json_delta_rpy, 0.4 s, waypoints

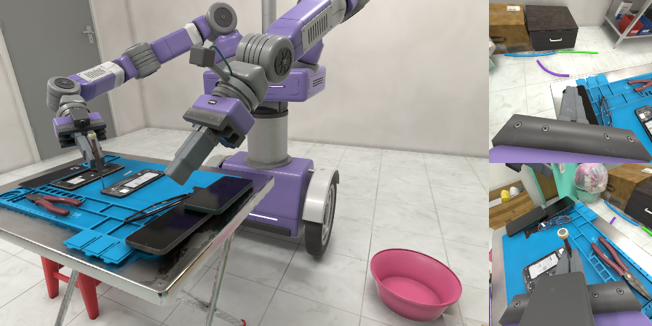R 665 -124 75, 34 78 -53, 92 -40 0, 7. L 753 169 121, 70 -31 -64, -40 -92 0, 0. Camera 1045 421 272, -84 -42 -35, -44 90 -4

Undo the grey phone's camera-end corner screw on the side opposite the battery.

{"right": {"position": {"x": 0.8, "y": 0.3, "z": 4.5}, "rotation": {"roll": 0.1, "pitch": 0.4, "yaw": -2.0}, "grip": 0.00}, "left": {"position": {"x": 0.1, "y": -0.1, "z": -0.5}}}
